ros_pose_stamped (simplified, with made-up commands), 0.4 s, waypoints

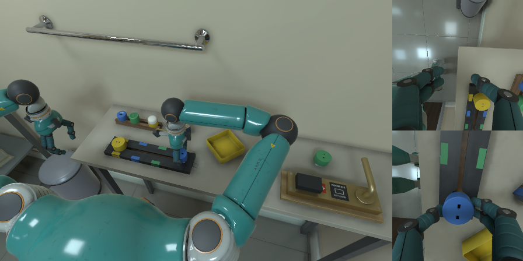R 391 -77 57, 2 1 -100, 100 6 2, 47, tips 0 -32 145, 12 32 147, -12 31 147. L 338 336 115, 1 0 -100, 99 -10 1, 50, tips 0 34 145, 12 -33 146, -12 -33 146. Base. Camera -41 -238 705, 65 14 -75, 18 -98 -4
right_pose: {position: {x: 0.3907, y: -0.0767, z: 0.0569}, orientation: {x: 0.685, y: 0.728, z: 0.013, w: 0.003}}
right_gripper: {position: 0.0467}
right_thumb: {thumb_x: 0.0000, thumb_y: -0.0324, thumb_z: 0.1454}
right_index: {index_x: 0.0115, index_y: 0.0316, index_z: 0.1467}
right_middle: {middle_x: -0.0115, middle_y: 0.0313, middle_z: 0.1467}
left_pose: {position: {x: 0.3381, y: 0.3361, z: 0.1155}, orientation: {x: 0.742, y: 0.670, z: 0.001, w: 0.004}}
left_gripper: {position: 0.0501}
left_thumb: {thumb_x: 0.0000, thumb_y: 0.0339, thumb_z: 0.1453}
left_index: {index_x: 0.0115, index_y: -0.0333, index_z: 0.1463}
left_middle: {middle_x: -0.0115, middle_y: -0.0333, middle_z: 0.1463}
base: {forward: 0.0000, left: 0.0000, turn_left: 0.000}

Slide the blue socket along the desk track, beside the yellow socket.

right_pose: {position: {x: 0.3910, y: -0.0766, z: 0.0414}, orientation: {x: 0.685, y: 0.728, z: 0.013, w: 0.003}}
right_gripper: {position: 0.0318}
right_thumb: {thumb_x: 0.0000, thumb_y: -0.0235, thumb_z: 0.1434}
right_index: {index_x: 0.0115, index_y: 0.0240, index_z: 0.1455}
right_middle: {middle_x: -0.0115, middle_y: 0.0245, middle_z: 0.1456}
left_pose: {position: {x: 0.3383, y: 0.3363, z: 0.1152}, orientation: {x: 0.742, y: 0.670, z: 0.001, w: 0.004}}
left_gripper: {position: 0.0506}
left_thumb: {thumb_x: 0.0000, thumb_y: 0.0342, thumb_z: 0.1453}
left_index: {index_x: 0.0115, index_y: -0.0337, index_z: 0.1463}
left_middle: {middle_x: -0.0115, middle_y: -0.0337, middle_z: 0.1463}
base: {forward: -0.0001, left: 0.0000, turn_left: 0.000}
